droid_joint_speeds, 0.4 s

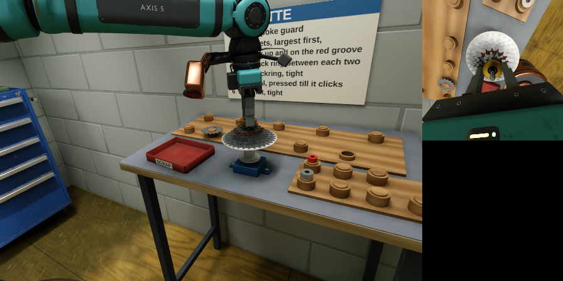R joints 0 9 89 0 82 -160, 751 0 146, 0 0 -100, -35 -94 0, 39. Base. Camera 473 -503 351, 30 86 -41, 93 -37 -10

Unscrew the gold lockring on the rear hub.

[0.00, 0.00, 0.00, 0.00, 0.00, -0.11, 0.73, 0.000, 0.000, 0.000]
